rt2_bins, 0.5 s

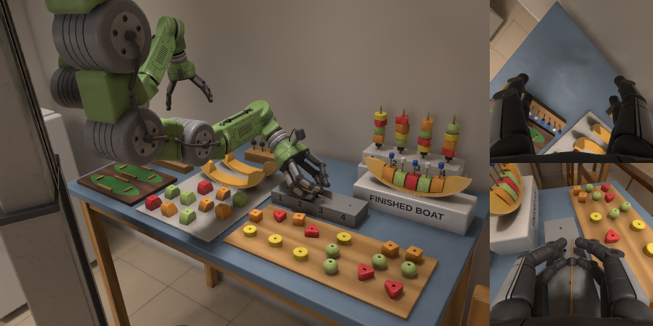R 517 -121 66, 26 -78 -58, -95 -32 0, 11, tips 18 -14 147, 18 14 147, -18 16 147, -18 -15 147. L 362 479 175, 15 14 -98, 94 -31 10, 126, tips 18 74 147, 18 -74 147, -18 -74 147, -18 74 147. Base. Camera 37 -910 583, 31 85 -43, 92 -38 -8

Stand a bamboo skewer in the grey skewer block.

0 127 129 152 132 129 128 232 128 128 128 128 128 128 128 127 128 128 129 128 128 128 128 128 128 128 0 128 128 128 128 128 128 128 128 128 128 128 128 128 128 128
